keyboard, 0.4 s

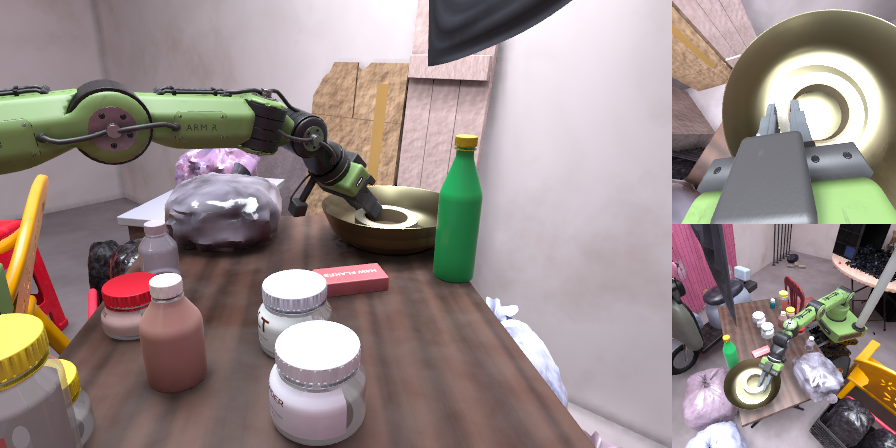R 62 264 815, 52 69 50, 68 3 -74, 19. Camera 1014, 0 34 94, 100 -1 0

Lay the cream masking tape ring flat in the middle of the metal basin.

> f11 x7
